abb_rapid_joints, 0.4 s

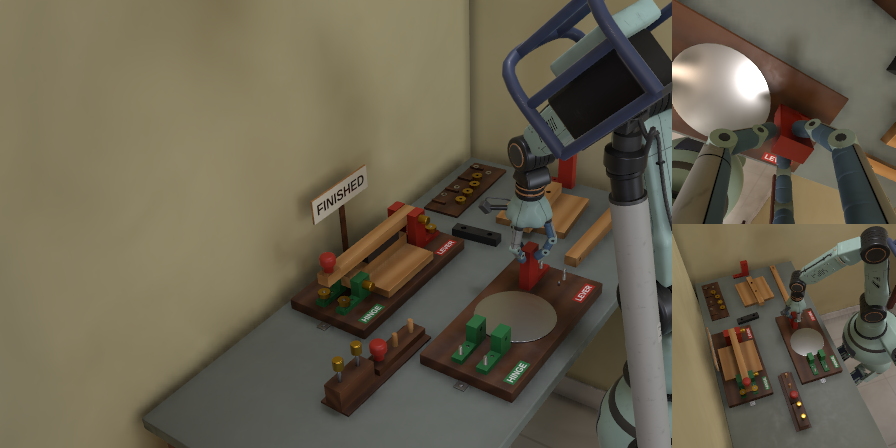R joints 25 -3 129 6 42 64, 295 -139 119, 3 -2 -100, -5 -100 2, 24, tips 0 -18 145, 17 9 147, -20 11 146. Torso joints 181. Base. Camera -385 1229 1150, 57 -64 -52, -78 -62 -9
MoveAbsJ [24.6,-2.6,128.7,6.2,42.2,64.0], vmax, fine, tool0;
g_MoveTo 23.7;
Set_thumb [0.0,-17.7,145.4];
Set_index [17.1,9.2,146.5];
Set_middle [-19.6,11.0,145.6];
Set_torso [181.0];
Set_base [0.0,0.0,0.0];

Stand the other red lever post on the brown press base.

MoveAbsJ [24.6,-2.8,128.7,6.2,42.5,64.0], vmax, fine, tool0;
g_MoveTo 32.3;
Set_thumb [0.0,-22.7,145.8];
Set_index [21.4,12.1,146.6];
Set_middle [-20.9,12.5,146.1];
Set_base [-0.2,-0.1,0.0];
